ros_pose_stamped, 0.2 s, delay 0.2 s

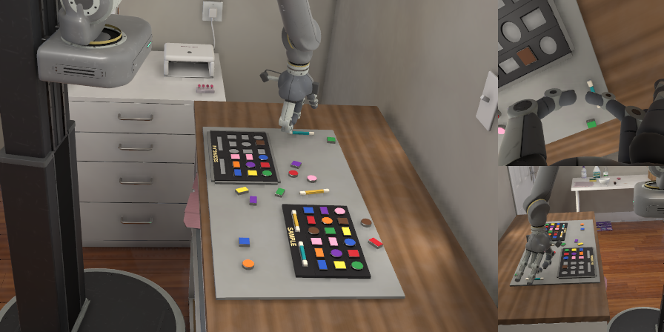R 541 259 47, 1 8 -100, 27 96 8, 14, tips 0 -20 158, 30 124 157, 0 17 160, -30 125 157. Base. Camera 517 -1406 899, -4 86 -52, 99 10 8
pose: {position: {x: 0.5414, y: 0.2587, z: 0.0467}, orientation: {x: 0.137, y: 0.990, z: 0.040, w: 0.001}}
gripper: {position: 0.0138}
thumb: {thumb_x: 0.0000, thumb_y: -0.0198, thumb_z: 0.1580}
index: {index_x: 0.0303, index_y: 0.1244, index_z: 0.1567}
middle: {middle_x: 0.0000, middle_y: 0.0173, middle_z: 0.1598}
ring: {ring_x: -0.0303, ring_y: 0.1245, ring_z: 0.1571}
base: {forward: 0.0000, left: 0.0000, turn_left: 0.000}

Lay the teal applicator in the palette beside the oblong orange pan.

pose: {position: {x: 0.5700, y: 0.2843, z: 0.0398}, orientation: {x: -0.058, y: 0.997, z: 0.047, w: -0.002}}
gripper: {position: 0.0133}
thumb: {thumb_x: 0.0000, thumb_y: -0.0194, thumb_z: 0.1575}
index: {index_x: 0.0303, index_y: 0.1245, index_z: 0.1566}
middle: {middle_x: 0.0000, middle_y: 0.0175, middle_z: 0.1599}
ring: {ring_x: -0.0303, ring_y: 0.1244, ring_z: 0.1572}
